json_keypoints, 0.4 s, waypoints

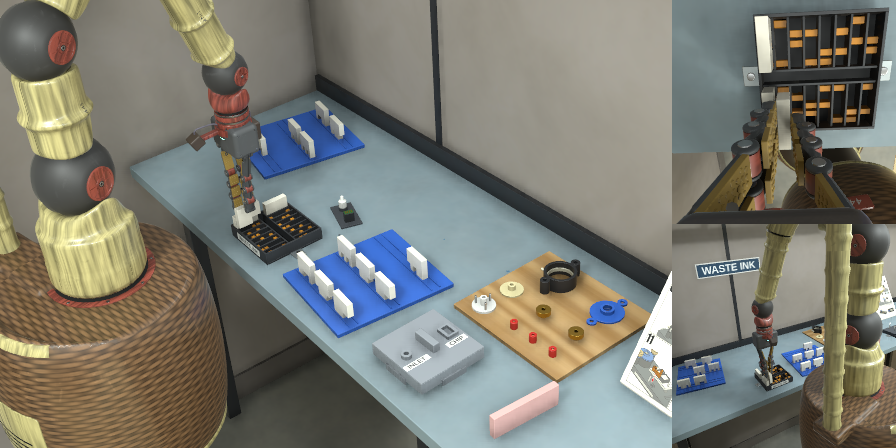R 403 66 83, 0 1 -100, -21 -98 -1, 11. Base. Camera -620 -1279 1171, 56 60 -57, 68 -73 -9
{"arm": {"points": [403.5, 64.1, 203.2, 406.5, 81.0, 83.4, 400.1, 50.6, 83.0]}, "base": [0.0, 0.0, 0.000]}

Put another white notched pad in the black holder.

{"arm": {"points": [403.5, 64.4, 188.2, 406.3, 79.4, 68.4, 400.7, 52.8, 68.0]}, "base": [-0.1, 0.1, 0.000]}
